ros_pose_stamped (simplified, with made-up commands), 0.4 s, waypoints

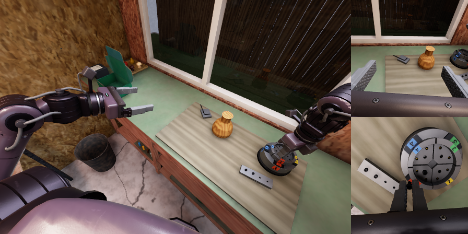R 523 -273 140, 0 1 -100, 56 -83 -1, 8. L 420 271 337, 79 -53 -31, -55 -84 4, 110. Base. Camera 128 30 636, 63 25 -74, 37 -93 0
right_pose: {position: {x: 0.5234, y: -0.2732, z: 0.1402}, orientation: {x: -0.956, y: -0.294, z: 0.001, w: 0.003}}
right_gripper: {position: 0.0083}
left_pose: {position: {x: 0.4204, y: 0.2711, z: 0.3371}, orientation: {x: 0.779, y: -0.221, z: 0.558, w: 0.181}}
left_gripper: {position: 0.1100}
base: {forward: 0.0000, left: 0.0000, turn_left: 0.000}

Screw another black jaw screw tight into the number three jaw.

right_pose: {position: {x: 0.5678, y: -0.2954, z: 0.1469}, orientation: {x: -0.801, y: -0.599, z: 0.001, w: 0.004}}
right_gripper: {position: 0.0002}
left_pose: {position: {x: 0.4206, y: 0.2711, z: 0.3370}, orientation: {x: 0.779, y: -0.221, z: 0.558, w: 0.180}}
